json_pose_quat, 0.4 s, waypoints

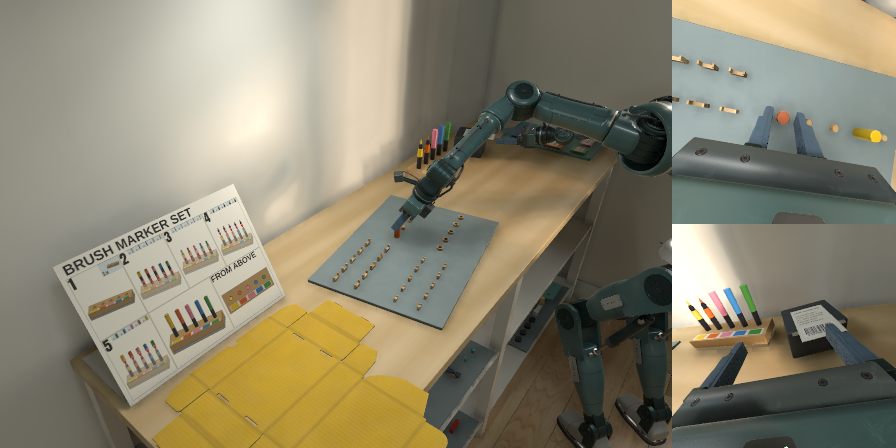R 654 209 108, 67 72 -18, 73 -68 0, 110. L 262 773 55, 36 35 -87, 70 -71 0, 30. Base. Camera -836 1264 795, 82 -23 -53, -27 -96 0
{"right": {"position": [0.654, 0.209, 0.108], "rotation": [0.254, -0.705, -0.307, -0.587], "gripper": 0.110}, "left": {"position": [0.262, 0.773, 0.055], "rotation": [0.099, -0.893, -0.368, -0.240], "gripper": 0.030}, "base": [0.000, 0.000, 0.000]}

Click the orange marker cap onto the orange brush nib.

{"left": {"position": [0.262, 0.774, 0.040]}}
